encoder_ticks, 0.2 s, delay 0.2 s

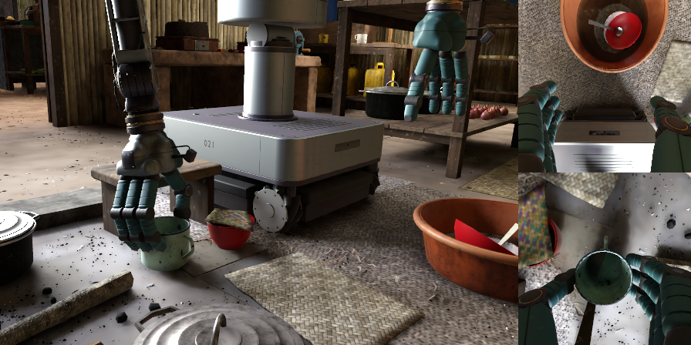R joints 88 105 12 58 -53 0 34, 187 -574 78, 17 5 -98, 25 -97 0, 104, tips 0 -70 232, 37 58 235, 0 63 235, -37 58 235. L joints 3 91 6 89 87 -26 0, 552 0 366, 0 0 -100, 0 -100 0, 202, tips 0 120 232, 37 -117 234, 0 -117 234, -37 -117 234. Torso joints 23. Camera 1002 -1167 478, -64 73 -25, 74 67 3
3055,3239,2181,2707,1443,2052,2430,104,0,-70,232,37,58,235,0,63,235,-37,58,235,2077,3083,2120,3064,3043,1748,2047,202,0,120,232,37,-117,234,0,-117,234,-37,-117,234,23

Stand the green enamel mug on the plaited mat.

3026,3200,2131,2765,1474,2011,2456,88,0,-53,231,37,53,234,0,53,234,-37,54,234,2077,3083,2120,3063,3043,1748,2046,202,0,120,232,37,-117,234,0,-117,234,-37,-117,234,24
